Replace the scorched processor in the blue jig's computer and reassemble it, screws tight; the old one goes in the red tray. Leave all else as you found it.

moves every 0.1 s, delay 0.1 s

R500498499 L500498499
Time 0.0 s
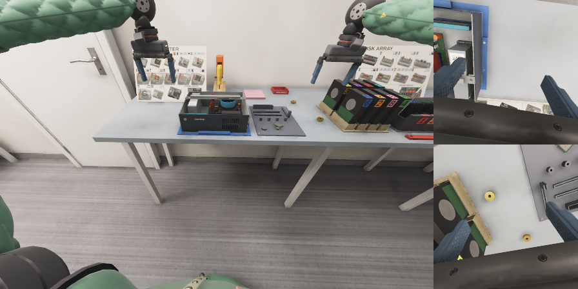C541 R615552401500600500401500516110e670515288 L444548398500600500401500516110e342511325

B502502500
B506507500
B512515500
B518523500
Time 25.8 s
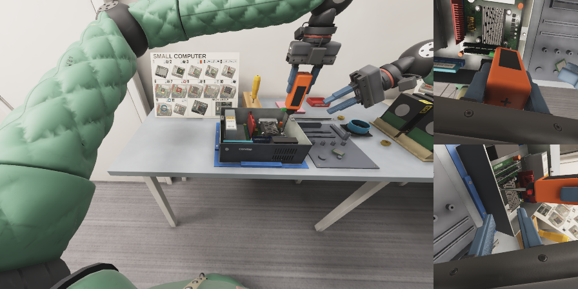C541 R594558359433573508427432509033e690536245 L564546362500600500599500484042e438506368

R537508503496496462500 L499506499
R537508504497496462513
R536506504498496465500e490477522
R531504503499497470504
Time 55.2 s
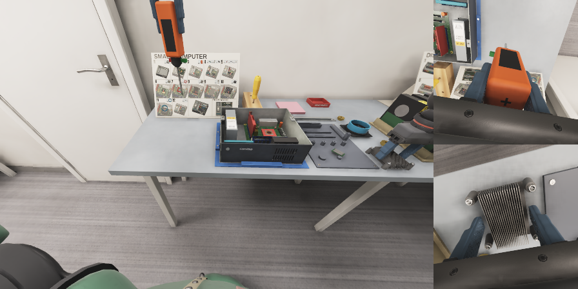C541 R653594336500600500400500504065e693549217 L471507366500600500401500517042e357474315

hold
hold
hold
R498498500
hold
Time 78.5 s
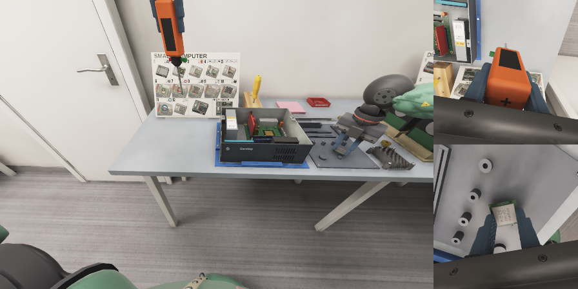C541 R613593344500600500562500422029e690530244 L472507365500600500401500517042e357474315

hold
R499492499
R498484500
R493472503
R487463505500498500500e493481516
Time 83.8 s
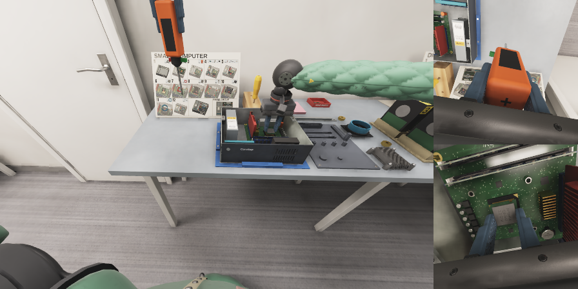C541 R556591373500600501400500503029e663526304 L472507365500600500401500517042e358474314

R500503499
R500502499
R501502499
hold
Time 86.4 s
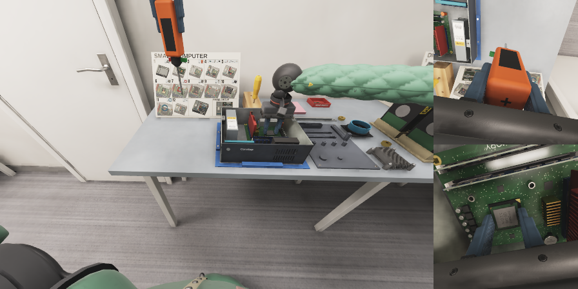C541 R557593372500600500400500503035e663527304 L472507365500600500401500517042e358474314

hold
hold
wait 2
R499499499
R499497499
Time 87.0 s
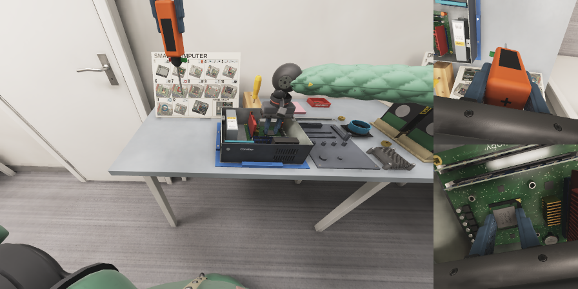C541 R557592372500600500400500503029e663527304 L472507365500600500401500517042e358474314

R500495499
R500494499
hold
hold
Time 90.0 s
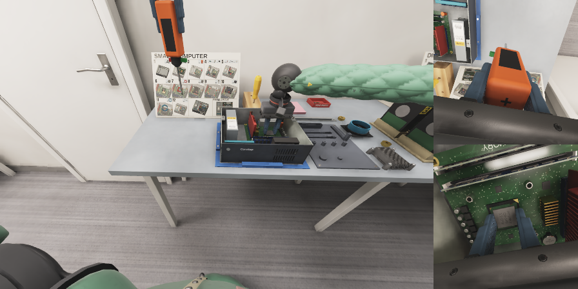C541 R556593372500600500400500504029e662527305 L472507365500600500401500517042e358474314

hold
hold
hold
hold
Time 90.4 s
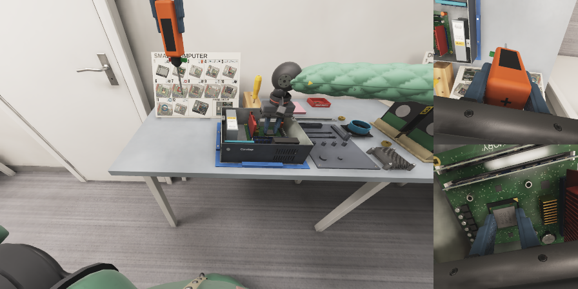C541 R556592372500600500400500504029e662527304 L472507365500600500401500517042e358474314

R501500498
R501501498
R501502499
R500502499
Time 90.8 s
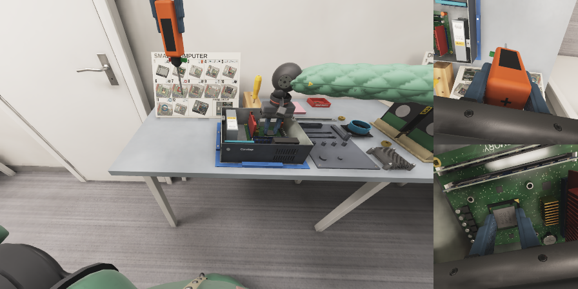C541 R556592372500600500400500504029e663527304 L472507365500600500401500517042e358474314

hold
hold
R500498499
R500495499
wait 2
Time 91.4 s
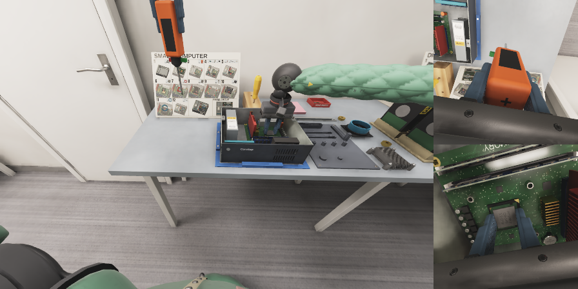C541 R556592372500600500400500504029e663527304 L472508365500600500401500517042e358474314

hold
hold
R500500499
R500501499
R500502499499499500500
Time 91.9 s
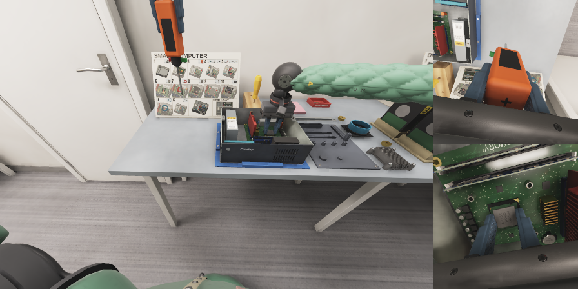C541 R556592372500600500400500504029e663527304 L472507365500600500401500517042e358474314

R500502499
R500501499500500500500
hold
hold
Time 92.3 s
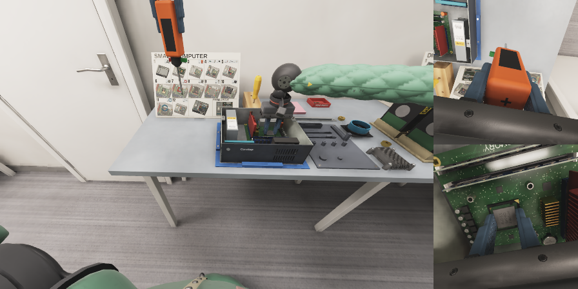C541 R556593372500600500400500503029e663527305 L472507365500600500401500517042e358474314

R500497499
R500493499500501500500
R500491499500504500500
R500492499500509500500
R500495499500519500500e497495502
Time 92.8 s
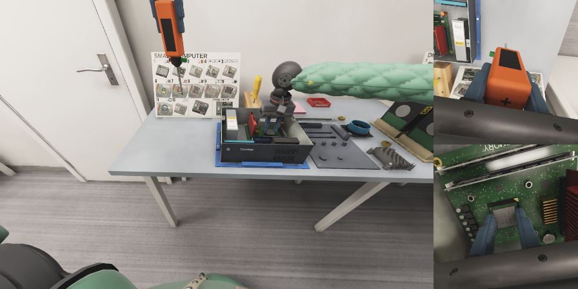C541 R556591372500600500400500507029e662526304 L472507365500600500401500517042e358474314

R500497499500527500500e497495502
R500498499500533500500
R500498499500536500500
R500498499500538500500e497496502
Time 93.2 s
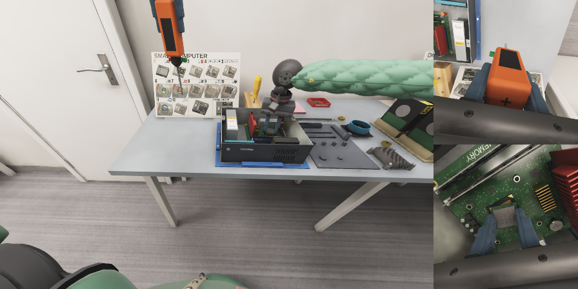C541 R556590372500600500411500545029e662524304 L472507365500600500401500517042e358474314

R500498499500537500500
R500498499500537500500
R501499499500538500500e497495502
R501499499501537500500
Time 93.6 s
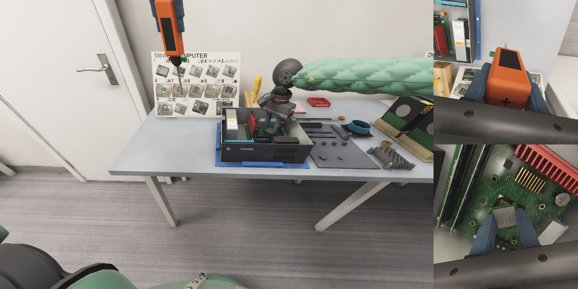C541 R556589372500600499441500581029e662522304 L472507365500600500401500517042e358474314

R500498499501536500500
R500499498500532500500
R500499499500525500500
R500500499500516500500e497498503
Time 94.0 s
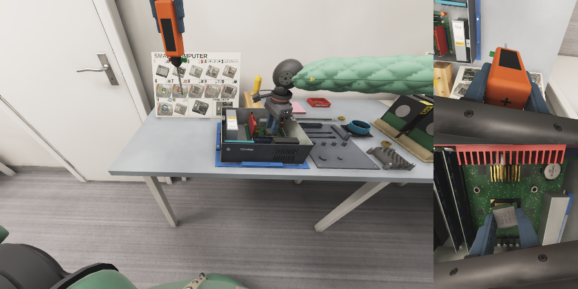C541 R556590372500600500487500599029e662520303 L472507365500600500401500517042e358474314

R500501499500509500500
hold
hold
hold
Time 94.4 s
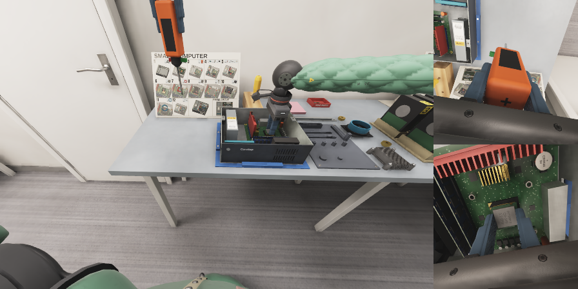C541 R556590372500600500504500600029e661519303 L472507365500600500401500517042e358474314

R500501499
R500503499500501500500
R500504499
R500503499
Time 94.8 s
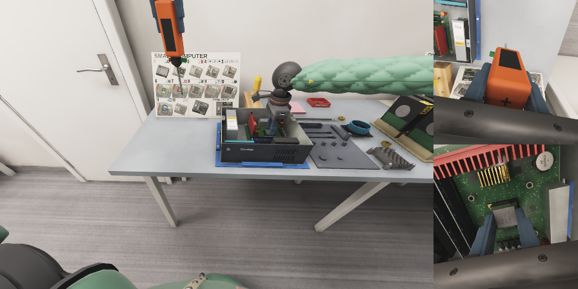C541 R556592372500600500504500600029e661520304 L472507365500600500401500517042e358474314

R501502499
R501501499
R500500499
R500500499
hold
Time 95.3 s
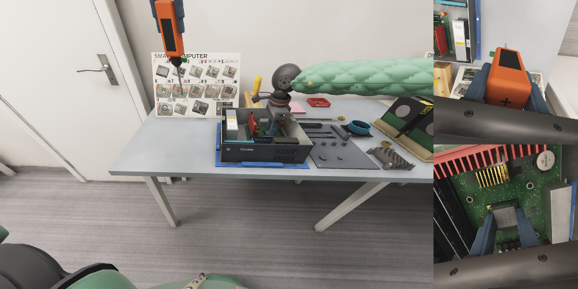C541 R556593372500600500504500600029e661520304 L472508365500600500401500517042e358474314

hold
R500497499
R500495499
R500495499
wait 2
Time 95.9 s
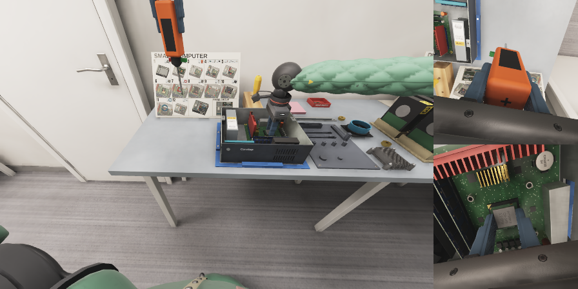C541 R556592372500600500504500600029e661520303 L472507365500600500401500517042e358474314

hold
R500500499
R501501499
R501502499
hold
R500500499
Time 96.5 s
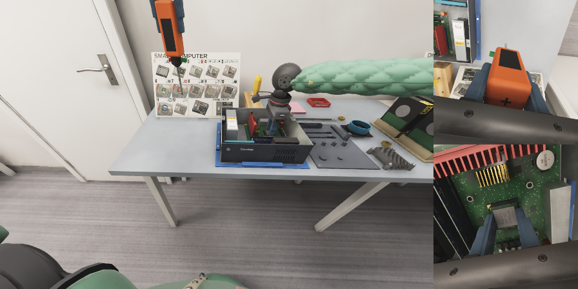C541 R556593372500600500504500600029e661520303 L472507365500600500401500517042e358474314

hold
hold
R500500499500500500506
hold
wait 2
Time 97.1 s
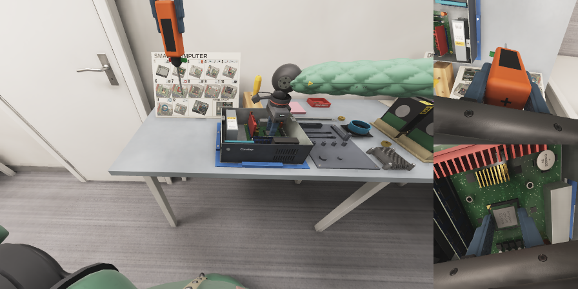C541 R556593372500600500504500600035e661520304 L472508365500600500401500517042e358474314

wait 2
R500493499
R500485500
R501471503
R503461507500499500503e496485499
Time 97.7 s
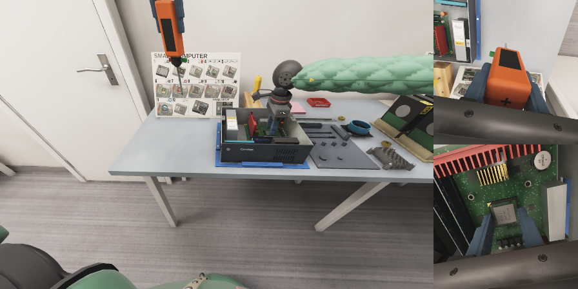C541 R556589372500600500504500600035e661519303 L472508365500600500401500517042e358474314

R505456515501493500500e494486501
R507461521500485500509e493491504
R510469527500474500500e492498508
R511476530500465500506e491502512
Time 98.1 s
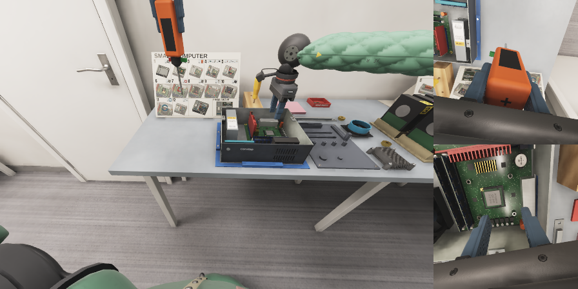C541 R559573379500600500490500599044e660513303 L472507365500600500401500517042e358474314

R511482533500461500500e490507515
R513485537500459500506e488508517
R514488539501460500500e487509518
R514488541501460500506e485508520
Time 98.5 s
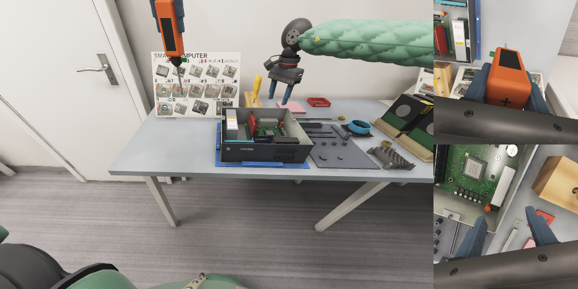C541 R565565396499600500433500574056e656515308 L472507365500600500401500517042e358474314

R513493538501460499500
R512497535501460500507
R511502531501460500500
R510508527501463500500
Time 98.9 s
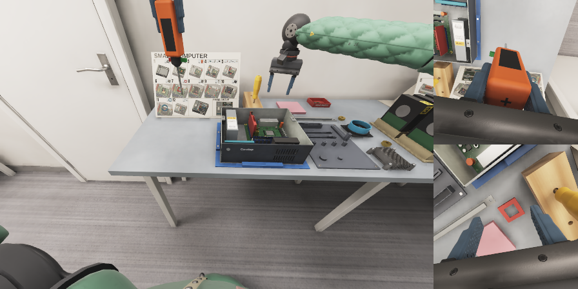C541 R570565411499600500404500526069e651519314 L472507365500600500401500517042e358474314

R509521525501475499500e488517517
R508535522e490519515
R505544514500498500500e493520512
R503542506
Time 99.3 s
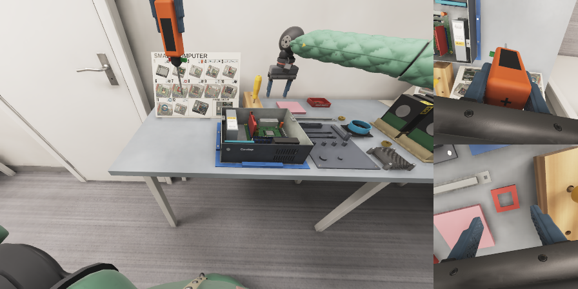C541 R573575420500600500400500504069e649524318 L472507365500600500401500517042e358474314

R501532500
R501519498
R500507498
hold
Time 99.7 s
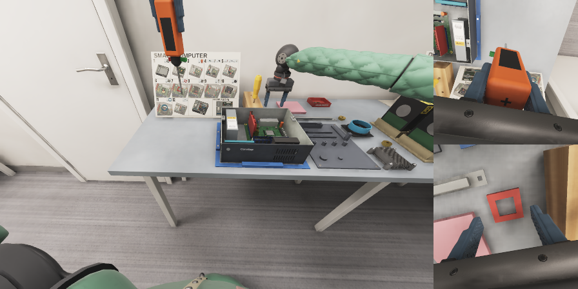C541 R573587420500600500400500504069e650530319 L472507365500600500401500517042e357474314

R500499499
hold
R501500499
R500505500
R500511500
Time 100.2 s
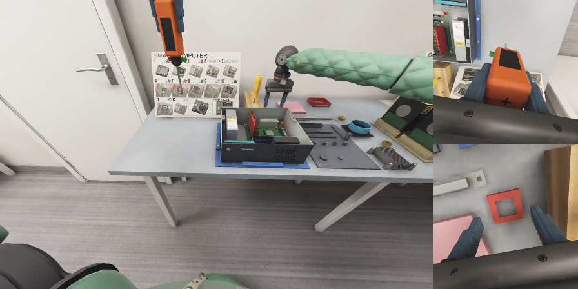C541 R573588420500600500400500504069e650530319 L472507365500600500401500517042e358474314

R499518500
R500520499
R500516498
R501508499
